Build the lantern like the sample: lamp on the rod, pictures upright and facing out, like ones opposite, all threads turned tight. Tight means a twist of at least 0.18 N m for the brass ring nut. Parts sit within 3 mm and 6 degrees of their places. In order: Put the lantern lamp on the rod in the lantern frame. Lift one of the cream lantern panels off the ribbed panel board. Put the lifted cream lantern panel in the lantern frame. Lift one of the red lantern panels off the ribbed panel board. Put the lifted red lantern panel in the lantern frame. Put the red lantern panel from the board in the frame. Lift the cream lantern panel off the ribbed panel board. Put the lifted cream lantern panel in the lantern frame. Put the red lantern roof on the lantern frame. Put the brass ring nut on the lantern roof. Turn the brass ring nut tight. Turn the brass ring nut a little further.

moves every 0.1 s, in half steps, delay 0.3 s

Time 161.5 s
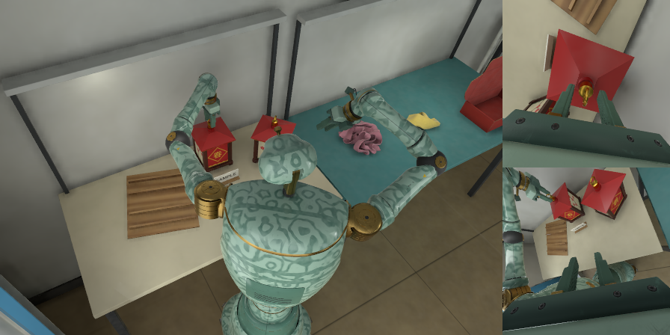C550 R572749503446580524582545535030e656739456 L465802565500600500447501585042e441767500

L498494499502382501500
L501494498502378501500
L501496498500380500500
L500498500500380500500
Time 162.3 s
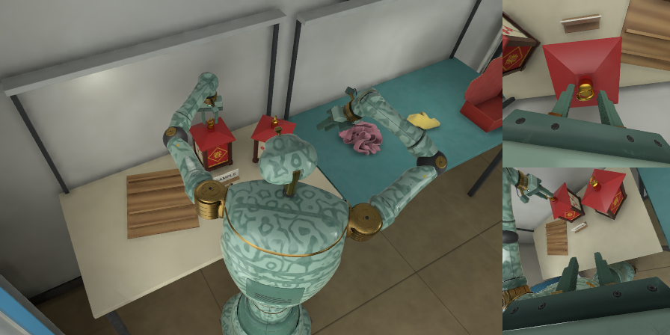C550 R573749503446580524582545535030e656739456 L466801565500600500407500464042e438759499

L500498500500380500500
L501498498502378501500
L499500497502378501500
L499498497500378500500
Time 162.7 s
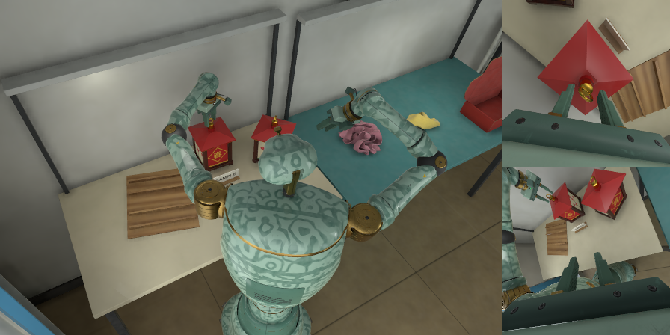C550 R573749503446580524582545535030e656739456 L466801565500600500470500405042e438756499

L500498500500380500500
L500498500500378500500
L501498498500378500500
L501498498500378500500e502474496
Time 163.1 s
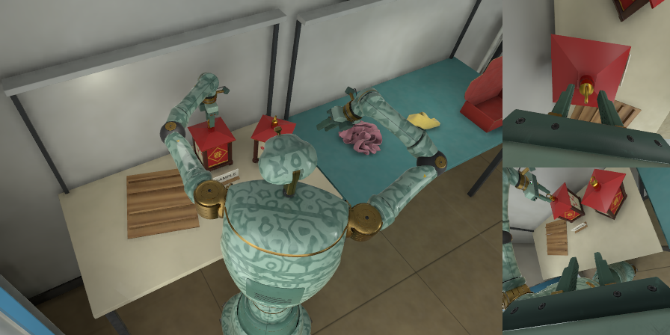C550 R572749503446580524582545535030e656739456 L466801565500600500546500411042e437753498

L501500498502380501500
L500498500502378501500
L500498500500378500500
L500498500500378500500
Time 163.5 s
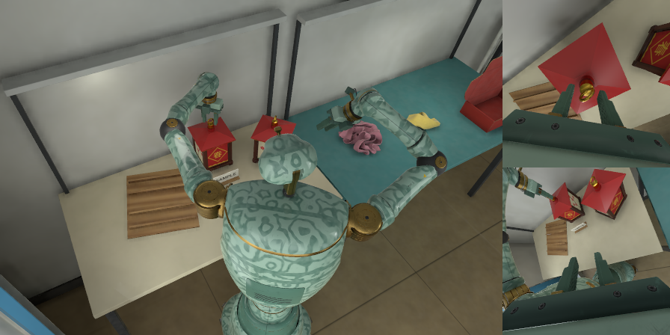C550 R572749503446580524582545535030e656739456 L466801565500600500600500492042e438747498

L501500498500380500500
L501498498502380501500
L499498497502378501500e504474495
L501498498502382501500
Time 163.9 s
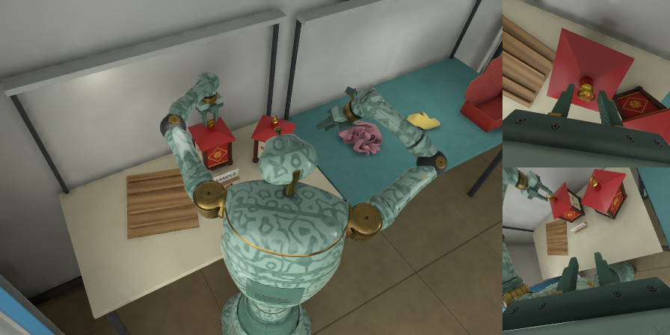C550 R573749503446580524582545535030e656739456 L466801565500600500568500573042e439744498

L500498500500408500500
L500498500500432500500
L500500500500442500500
L501500498500446500500e512474496
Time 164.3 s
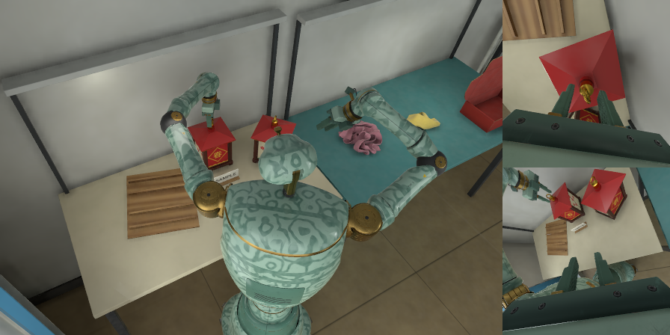C550 R572749503446580524582545535030e656739456 L466801565500600500498500600042e440740497

L501498498502462501500e515466495
L501496498502484501500
hold
hold
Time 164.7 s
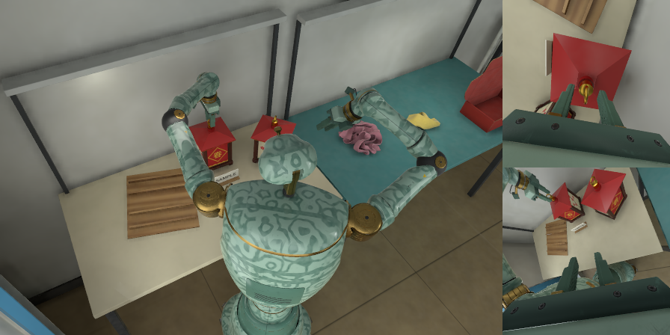C550 R572749503446580524582545535030e656739456 L466801565500600499453501588042e442737497

hold
hold
L498498499500500500460
L498500499500500500460
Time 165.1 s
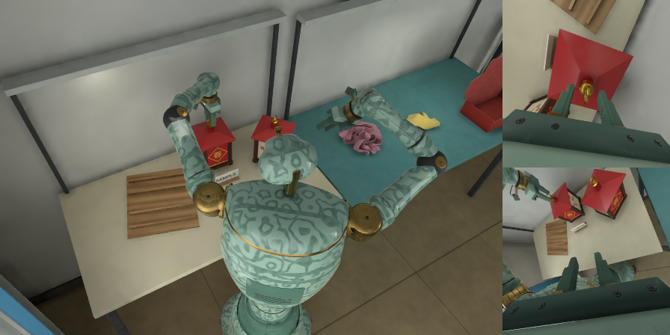C550 R572749503446580524582545535030e656739456 L466801565500600500447500585042e443734497

L500500500500500500467
hold
L501500498500514500500
L501502498500560500500e480532500
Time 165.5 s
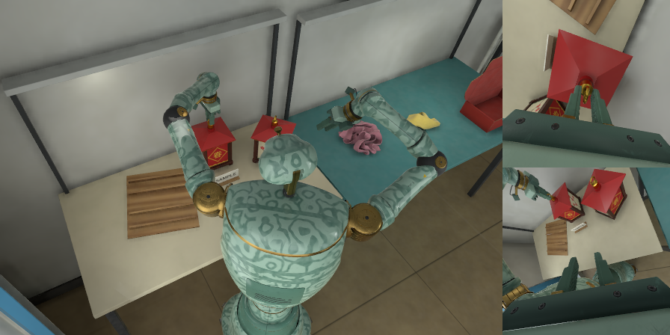C550 R573749503446580524582545535030e656739456 L466801565500600500447500585005e443734497

L501504498500602500500
L498506499498620499500
L498508499498622499500
L498508499498622499500
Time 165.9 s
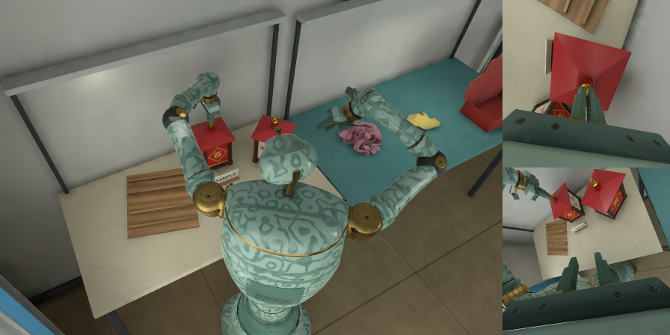C550 R573749503446580524582545535030e656739456 L466801565500600500463500593005e441737497

L499508497498622499500
L499508497498624499500
L499508497498624499500
L499508497498624499500
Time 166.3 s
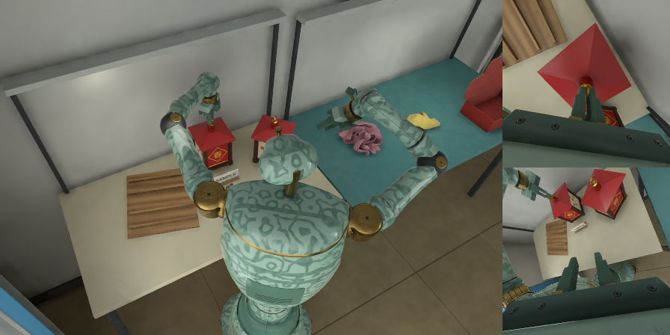C550 R573749503446580525582545535030e656739456 L466801565500600501558500582005e438744498

L499508497497622501500
L499508497497622501500e501516503
L497508497497624501500
L497508497497624501500
